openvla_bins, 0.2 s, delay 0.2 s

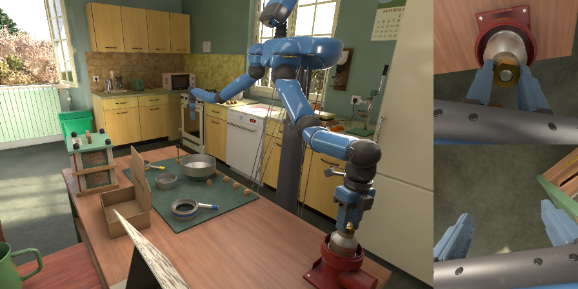R -206 -234 2135, -2 94 34, 15 33 -93, 94. L 378 233 725, -2 94 34, 95 -9 29, 35. Base. Camera 1453, 2 -94 -34

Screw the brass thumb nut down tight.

128 128 128 128 128 128 255 128 128 128 128 134 130 67 128 128 128
